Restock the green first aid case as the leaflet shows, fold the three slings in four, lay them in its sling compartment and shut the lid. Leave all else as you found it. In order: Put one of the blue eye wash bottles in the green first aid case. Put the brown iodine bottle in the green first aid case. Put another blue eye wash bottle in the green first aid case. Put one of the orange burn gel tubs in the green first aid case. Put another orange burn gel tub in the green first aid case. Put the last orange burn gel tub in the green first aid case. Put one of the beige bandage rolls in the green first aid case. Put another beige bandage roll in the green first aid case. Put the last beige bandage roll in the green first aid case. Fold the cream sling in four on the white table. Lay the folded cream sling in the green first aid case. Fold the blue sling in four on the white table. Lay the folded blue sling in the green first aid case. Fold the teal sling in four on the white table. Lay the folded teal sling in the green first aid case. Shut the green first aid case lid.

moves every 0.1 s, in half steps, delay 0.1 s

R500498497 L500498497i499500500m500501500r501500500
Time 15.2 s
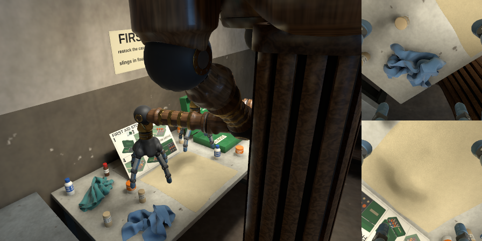C523 R513670570500600500442500419195t500390679i609500679m500609679r391500679e605607522 L456663487500600500558500581195t500610679i610500679m500390679r390500679e549586439

R499498496t500506500i494500500m500494500r506500500 L499498496500502500500t500494500i494500500m500506500r506500500
R496496493500502500500t500512500i489500500m500489500r511500500 L496498496500506500500t500488500i488500500m500512500r512500500
R490494487503504500500t500511500i489500500m500489500r511500500e497496508 L490496496500512500500t500489500i488500500m500512500r512500500
R482492481503506500500t500509500i489500500m500489500r511500500e501486521 L483494497500518500500t500491500i489500500m500511500r511500500
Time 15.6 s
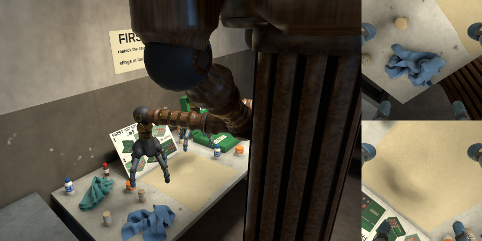C523 R513670569500600500441500419187t500397679i603500679m500603679r397500679e605607522 L456663487500600500560500580187t500603679i603500679m500397679r397500679e548587439

R478490477501508499500t500506500i489500500m500489500r511500500e494488523 L477494497500522500500t500494500i489500500m500511500r511500500
R476488476501510499500t500505500i489500500m500489500r511500500e484500510 L473494496500526500500t500495500i489500500m500511500r511500500
R473488473503512500500t500505500i489500500m500489500r511500500e484500507 L472492494501530499500t500494500i489500500m500511500r511500500
R473488473503512500500t500507500i489500500m500489500r511500500e490490521 L472490494501530499500t500493500i489500500m500511500r511500500
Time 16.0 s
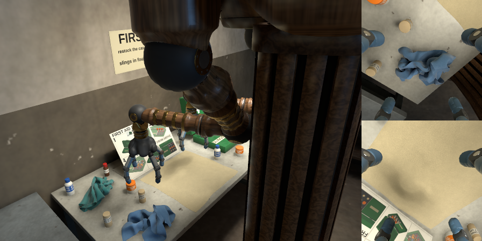C523 R508668565501600502436502423163t500407679i589500679m500589679r411500679e604606525 L451662487500600499573501568162t500593679i589500679m500411679r411500679e544590439

R475488474503510500500t500508500i489500500m500489500r511500500e486490523 L472492494501530501500t500492500i489500500m500511500r511500500
R473488473503510500500t500508500i489500500m500489500r511500500 L473492496501530501500t500492500i489500500m500511500r512500500
R473488473503510500500t500508500i489500500m500489500r511500500 L473492496500530500500t500491500i488500500m500512500r512500500
R470488473501510499500t500509500i489500500m500489500r511500500 L473492496500528500500t500491500i488500500m500512500r512500500
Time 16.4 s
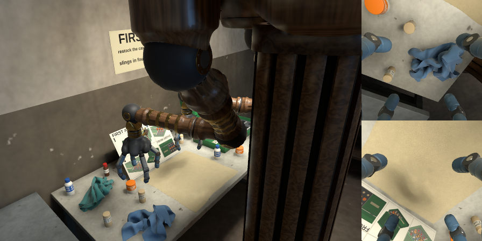C523 R502666560501600504430504429140t500416679i576500679m500576679r424500679e601605527 L445660486500600500587500549140t500584679i576500679m500424679r424500679e538594439

R472488474501510499500t500509500i488500500m500488500r512500500 L472492494501528499500t500491500i488500500m500512500r512500500
R473488473503510500500t500509500i488500500m500488500r512500500 L472492497501530499500t500491500i488500500m500512500r512500500
R473488473503512500500t500509500i488500500m500488500r512500500 L472492494500530500500t500490500i488500500m500512500r512500500
R473488473503512500500t500511500i487500500m500487500r513500500 L472492494500530500500t500488500i488500500m500512500r512500500
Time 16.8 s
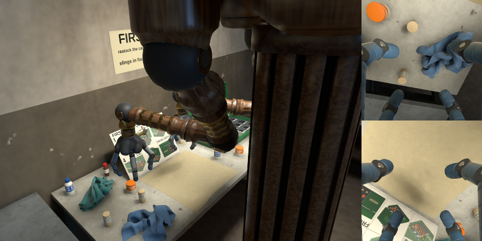C523 R495663554502600505423505436113t500429679i561500679m500561679r439500679e595608526 L438658486500600500597500525111t500571679i560500679m500440679r441500679e531597439

R473490473504510499500t500512500i487500500m500487500r513500500 L473492496503530500500t500488500i489500500m500511500r506500500
R473490473503510497500t500512500i487500500m500487500r513500500e470502510 L472492494501528501500t500488500i494500500m500506500r506500500
R473488473501510499500t500513500i488500500m500488500r512500500e474490525 L472492494500528500500t500487500i496500500m500504500r504500500
R472488474503510500500t500513499i494500499m500494499r506500499e477480534 L472492497500530500500t500497499i494500499m500506499r506500499
